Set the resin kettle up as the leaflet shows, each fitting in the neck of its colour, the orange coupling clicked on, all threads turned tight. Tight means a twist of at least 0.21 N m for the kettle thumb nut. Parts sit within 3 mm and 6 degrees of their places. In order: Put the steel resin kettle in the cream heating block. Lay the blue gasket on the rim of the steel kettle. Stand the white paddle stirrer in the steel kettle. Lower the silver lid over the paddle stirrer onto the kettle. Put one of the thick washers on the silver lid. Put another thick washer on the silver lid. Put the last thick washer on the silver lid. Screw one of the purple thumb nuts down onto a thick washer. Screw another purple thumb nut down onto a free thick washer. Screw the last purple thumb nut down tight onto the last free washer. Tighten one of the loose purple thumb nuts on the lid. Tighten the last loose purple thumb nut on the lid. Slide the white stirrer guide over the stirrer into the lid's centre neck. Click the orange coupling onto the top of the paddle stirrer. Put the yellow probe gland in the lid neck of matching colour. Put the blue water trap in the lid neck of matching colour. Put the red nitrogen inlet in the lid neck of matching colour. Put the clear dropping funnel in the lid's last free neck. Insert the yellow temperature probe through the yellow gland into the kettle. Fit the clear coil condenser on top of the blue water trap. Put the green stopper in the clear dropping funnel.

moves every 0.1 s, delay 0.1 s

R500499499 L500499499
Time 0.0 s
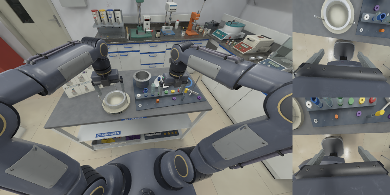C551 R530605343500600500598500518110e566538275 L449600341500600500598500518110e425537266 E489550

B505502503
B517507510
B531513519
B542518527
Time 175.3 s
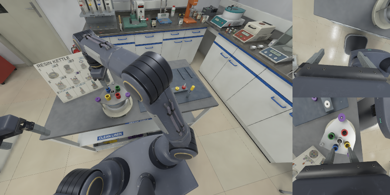C555 R442607348500600500505500400042e498542293 L388598271500600500593500537110e414544198 E478555

R522509512500485500500
R526512514500483500500
R531516517500482500500
R533517519500481501500
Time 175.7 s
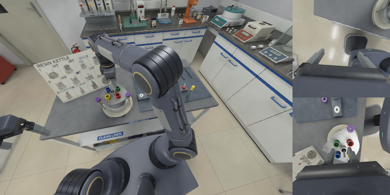C555 R452613354500600499528499404042e504540297 L388598271500600500593500537110e414544198 E478555

R533517519500481501500e514498510
R533517519501482500500
R533518519501482500500
R533517519500482500500
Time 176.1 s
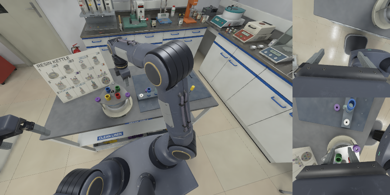C555 R466620362500600500553500415042e510540301 L388598271500600500593500537110e414544197 E478555

R534518519500482500500
R534518518500481500500
R532517518501482500500
R528515516501482500500
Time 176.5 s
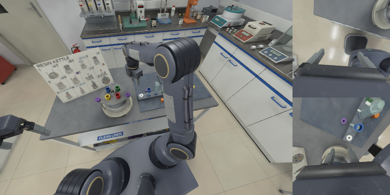C555 R480629370500600499574500433042e516541308 L388598271500600500593500537110e414544197 E478555

R525515514500482500500
R525518514500485500500
R527524515500487500500
R524526513500490500500
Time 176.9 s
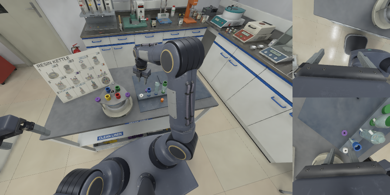C555 R491636377500600500588500453042e520543314 L388598271500600500593500537110e414544197 E478555

R519523510501492500500
R510513506
hold
R500499499500500500500
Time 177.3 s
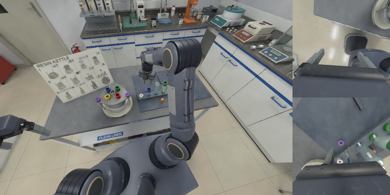C555 R497645381500600500593500462042e521546318 L388598271500600500593500537110e414544197 E478555

hold
R501501499
R501511499
R500522499
R500529500
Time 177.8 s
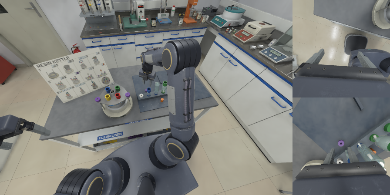C555 R497648381500600500593500462042e520547320 L388598271500600500593500537110e414544197 E478555

R501532500
R501527499
R500520499
R500513499
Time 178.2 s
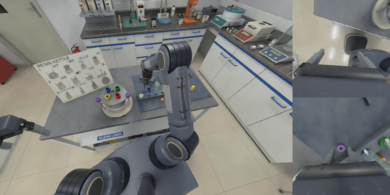C555 R497660381500600500593500462042e517551325 L388598271500600500593500537110e414544197 E478555

R500510499
R501506499
hold
hold
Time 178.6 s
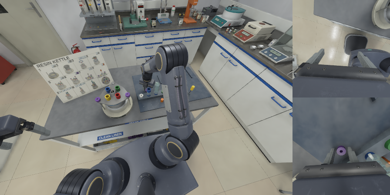C555 R497664381500600500593500462042e516553326 L388598271500600500593500537110e414544197 E478555

R501499500500500500460
R501499500500500500460
R500500500500500500460
hold
R501499499500500500466
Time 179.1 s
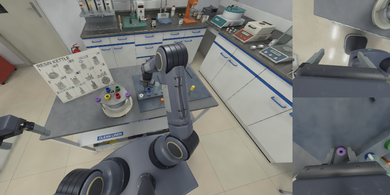C555 R497664381500600500593500462028e516553326 L388598271500600500593500537110e414544197 E478555

R501499499
hold
hold
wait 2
R501486499
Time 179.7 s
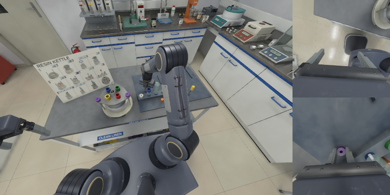C555 R497664381500600500593500462027e516553326 L388598271500600500593500537110e414544197 E478555

R501471499
R500459499
R499453499
R496458499500498500500
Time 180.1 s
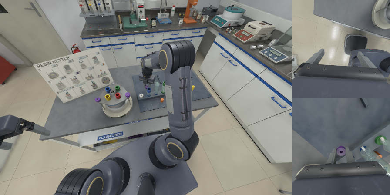C555 R497649381500600500593500462027e520547319 L388598271500600500593500537110e414544197 E478555

R492466498500495500500
R486478496500490500500
R481486496500485500500
R478490495500482500500
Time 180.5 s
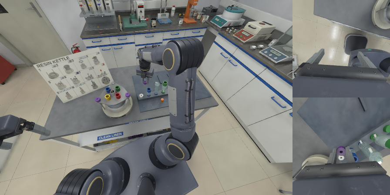C555 R491638380500600500597500476027e521544316 L388598271500600500593500537110e414544197 E478555

R476491495500482500500
R475491495500482500500
R476491495500482500500
R476490495500482500500
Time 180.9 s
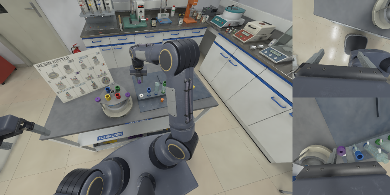C555 R480634378500600500600500503027e518545316 L388598271500600500593500537110e414544197 E478555

R475490495500482500500
R475490494500481500500
R476490494500482500500
R476490495500482501500
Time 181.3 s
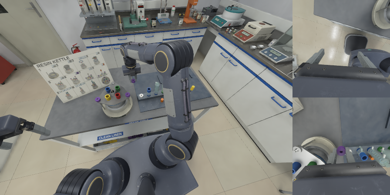C555 R469630376501600500595499530027e514546317 L388598271500600500593500537110e414544197 E478555

R476490495500482501500
R476490495500482500500
R475490495500482500500
R476491495500482500500
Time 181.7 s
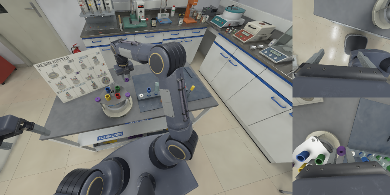C555 R458626374500600500583500555027e510549318 L388598271500600500593500537110e414544197 E478555

R476490495500482500500
R475490494500482501500
R476491495500482501500
R476490495501482500500
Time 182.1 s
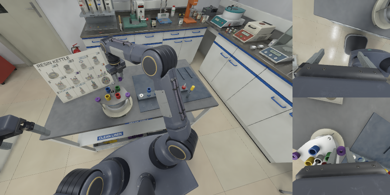C555 R447622372500600500565500576027e504552319 L388598271500600500593500537110e414544197 E478555

R477491495501483500500
R480492495500485500500
R485493497500485500500
R492496498500472500500
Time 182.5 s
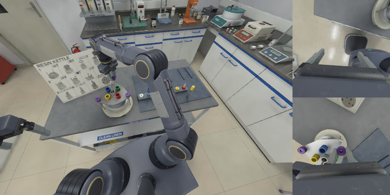C555 R438619371500600500545500589027e498556320 L388598271500600500593500537110e414544197 E478555

R498498499500457501500
R502500499500451501500
R503499500500450500500
R501499499500449500500
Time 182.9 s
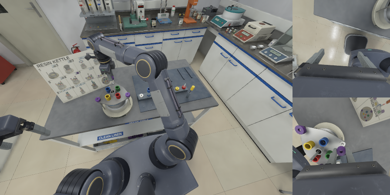C555 R438618371500600500477500597027e500557323 L388598271500600500593500537110e414544197 E478555

R501500500500449500500
R501500500501448500500
R502499499501449500500
R502499499500449500500
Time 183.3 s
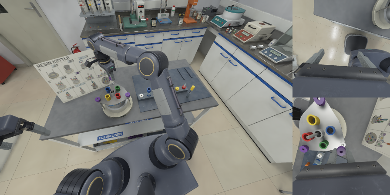C555 R438618371500600500416500555027e502558326 L388598271500600500593500537110e414544197 E478555

R501499499500448500500
R501499500500449500500
R501499499500448500500
R501499499500448500500
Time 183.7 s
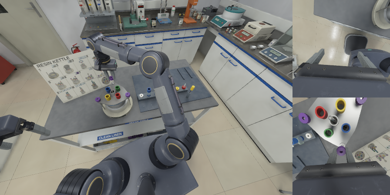C555 R438618371500600500402501481027e504560328 L388598271500600500593500537110e414544197 E478555

R501499499500452500500
R502499500500470500500
R502500500500489501500
hold
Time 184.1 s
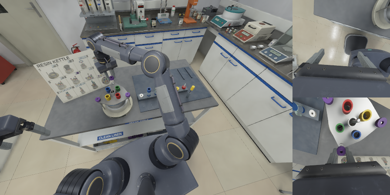C555 R438618371500600500421500439027e505561330 L388598271500600500593500537110e414544197 E478555

R501499499500500500500
hold
hold
R499508501
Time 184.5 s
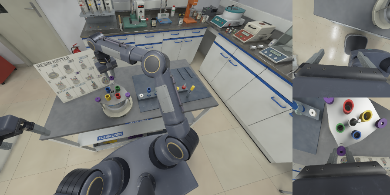C555 R438618371500600500421500438027e505561330 L388598271500600500593500537110e414544197 E478555

R497517503
R497519503
R500516501
R501512499500500501500
